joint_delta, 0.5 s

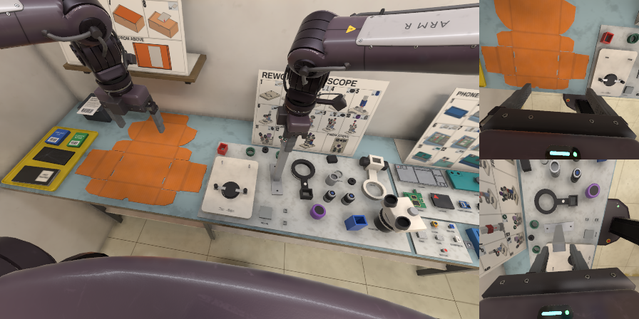R joints 118 15 -121 90 -67 27 66, 512 -62 232, 0 0 -100, -99 -13 0, 41. L joints 138 55 -139 101 -78 23 -53, 473 353 264, 0 0 -100, -1 -100 0, 110. Torso joints 727. Base. Camera 127 14 667, 56 9 -82, 16 -99 0

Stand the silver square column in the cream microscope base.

R459498490499524460507500 L501501500501500500500500 B500500500
